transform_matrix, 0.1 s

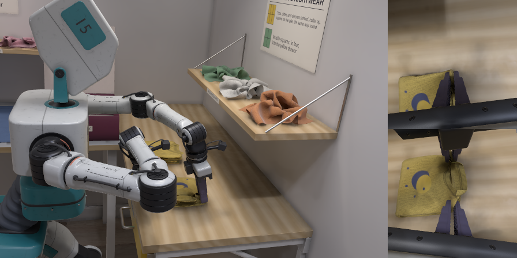R 387 -110 821, 45 6 -89, -19 -97 -16, 8. L 523 -113 821, 24 10 -97, 7 -99 -9, 9. Base. Camera 143 -1171 1504, 27 89 -36, 96 -26 9
right matrix: 0.875 -0.187 0.446 0.387 -0.239 -0.969 0.062 -0.110 0.420 -0.161 -0.893 0.821; gripper: 0.008
left matrix: 0.968 0.067 0.242 0.523 0.044 -0.994 0.101 -0.113 0.247 -0.087 -0.965 0.821; gripper: 0.009
base: 0.000 0.000 0.000

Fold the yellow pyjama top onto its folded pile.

right matrix: 0.880 -0.189 0.436 0.388 -0.238 -0.969 0.061 -0.106 0.411 -0.158 -0.898 0.818; gripper: 0.004
left matrix: 0.968 0.068 0.241 0.523 0.043 -0.994 0.105 -0.109 0.247 -0.092 -0.965 0.818; gripper: 0.005
